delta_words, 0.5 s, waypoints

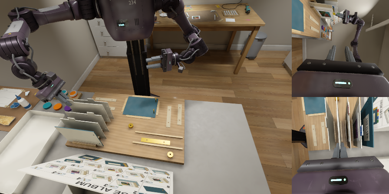R -393 483 434, 40 91 -7, -18 0 -98, 2. L -22 440 641, -98 0 -18, 0 -100 0, 30. Base. Camera 663, -6 73 68, 100 8 0

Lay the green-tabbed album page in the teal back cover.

R right 60 up 134 away 6 tipaway 2 cw 3 tipright 30 close 2 L right 0 B500500500
